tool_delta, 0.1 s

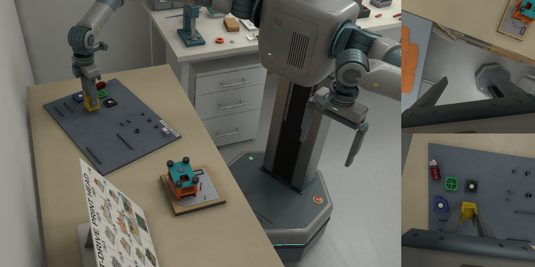R -368 986 1299, 1 100 0, 62 -1 -79, 41. L 373 792 860, 0 100 0, -74 0 67, 128. Base. Camera 1043, 3 66 75, 100 -4 0

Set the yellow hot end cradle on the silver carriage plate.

R514571446501500505494 L500500500500500500500 B500500500
